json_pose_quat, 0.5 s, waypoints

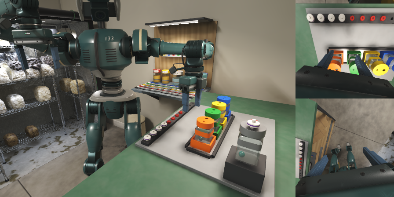R 398 -124 316, 0 0 -100, 0 -100 0, 110. L 380 427 146, 1 0 -100, -69 72 -1, 68. Base. Camera 973 294 390, -94 -6 -34, -5 100 -3
{"right": {"position": [0.398, -0.124, 0.316], "rotation": [0.001, -1.000, 0.001, 0.000], "gripper": 0.110}, "left": {"position": [0.380, 0.427, 0.146], "rotation": [0.006, -0.372, 0.928, -0.001], "gripper": 0.068}, "base": [0.000, 0.000, 0.000]}

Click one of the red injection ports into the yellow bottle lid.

{"left": {"position": [0.287, 0.383, 0.112], "rotation": [0.002, -0.811, 0.586, -0.005], "gripper": 0.032}}
